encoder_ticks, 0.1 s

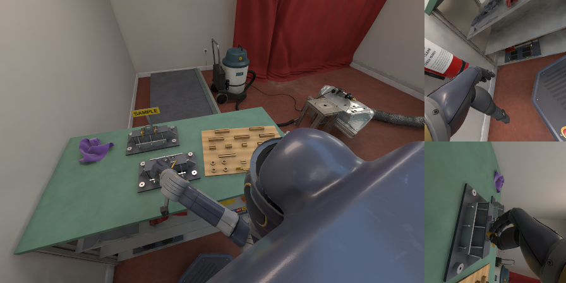R joints 26 -4 -43 108 -29 -56 -21, 484 -170 1004, 36 -54 -76, 87 50 6, 0, tips 15 39 124, 23 53 125, 6 53 125, -10 42 56, -22 42 51. L joints -26 -31 8 37 17 30 4, 91 271 616, 0 0 -100, -100 0 0, 96, tips 15 12 123, 21 -106 124, 4 -106 125, -13 -107 122, -28 -104 102. Torso joints 745. Base. Head -45 48. Camera 87 -55 1605, 48 -47 -74, -70 -71 0
2341,2005,1554,3275,1722,1414,1809,0,15,39,124,23,53,125,6,53,125,-10,42,56,-22,42,51,1750,1692,2135,2466,2238,2394,2091,96,15,12,123,21,-106,124,4,-106,125,-13,-107,122,-28,-104,102,745,0,0,2048,1539,2593

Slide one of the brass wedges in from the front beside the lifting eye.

2310,2064,1532,3248,1799,1411,1772,0,17,57,116,22,45,121,5,43,120,-11,42,56,-21,41,51,1750,1692,2135,2466,2238,2394,2091,96,15,12,123,21,-106,124,4,-106,125,-13,-107,122,-28,-104,102,745,0,0,2048,1539,2593
